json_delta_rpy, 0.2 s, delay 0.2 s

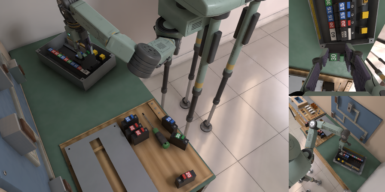R 594 -144 194, 0 1 -100, -98 -21 0, 39. Base. Camera 792 680 923, -32 -51 -80, -84 54 -1

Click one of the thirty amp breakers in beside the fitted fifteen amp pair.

{"arm": {"position": {"x": 4.4, "y": -47.2, "z": -1.0}, "rotation": {"roll": -0.2, "pitch": 0.0, "yaw": 2.3}, "grip": 0.25}}
